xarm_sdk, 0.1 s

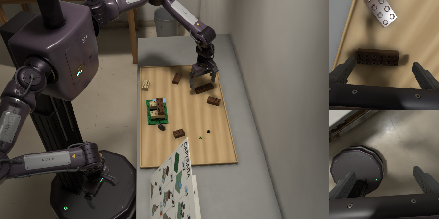R 306 -297 68, 0 0 -100, 0 -100 0, 110. L 484 437 65, -1 -1 -100, -70 -71 1, 110. Base. Camera 824 -846 1286, -27 63 -73, 93 37 -3
right.set_servo_cartesian([306.1, -297.3, 68.4, 180.0, 0.2, 0.0])
right.set_gripper_position(850)
left.set_servo_cartesian([484.3, 437.2, 65.4, 179.4, 0.2, -44.5])
left.set_gripper_position(849)
base.move(0.0, 0.0, 0.0)

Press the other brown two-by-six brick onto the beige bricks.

right.set_servo_cartesian([305.9, -297.3, 68.4, 180.0, 0.2, 0.0])
left.set_servo_cartesian([492.0, 450.1, 59.4, 179.7, 0.0, -43.1])
base.move(0.0, -0.1, 0.0)
